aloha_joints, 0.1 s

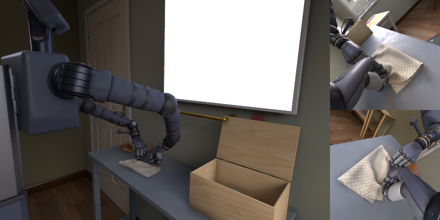R joints 75 23 -125 56 -23 42 78, 551 -119 15, 0 3 -100, -7 100 3, 0, tips 15 45 121, 20 61 125, 4 59 124, -13 57 122, -28 59 109. L joints 62 12 -93 45 121 -59 -94, 540 25 16, -2 -5 -100, 31 95 -5, 0, tips 16 -43 122, 20 -56 125, 4 -54 124, -13 -52 122, -28 -54 109. Torso joints 800. Camera -224 -815 506, 77 62 -15, 63 -77 1
[1.076, 0.216, -1.626, 0.777, 2.118, -1.034, -1.642, 0.00, 0.016, -0.043, 0.122, 0.020, -0.056, 0.125, 0.004, -0.054, 0.124, -0.013, -0.052, 0.122, -0.028, -0.054, 0.109, 1.311, 0.401, -2.187, 0.979, -0.395, 0.731, 1.369, 0.00, 0.015, 0.045, 0.121, 0.020, 0.061, 0.125, 0.004, 0.059, 0.124, -0.013, 0.057, 0.122, -0.028, 0.059, 0.109, 0.800]

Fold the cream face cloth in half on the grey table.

[1.072, 0.207, -1.626, 0.761, 2.118, -1.036, -1.649, 0.00, 0.017, -0.056, 0.117, 0.020, -0.046, 0.122, 0.004, -0.052, 0.123, -0.013, -0.052, 0.122, -0.028, -0.053, 0.109, 1.306, 0.398, -2.187, 0.969, -0.396, 0.734, 1.367, 0.00, 0.017, 0.053, 0.117, 0.020, 0.052, 0.123, 0.004, 0.056, 0.123, -0.013, 0.056, 0.122, -0.027, 0.058, 0.109, 0.799]
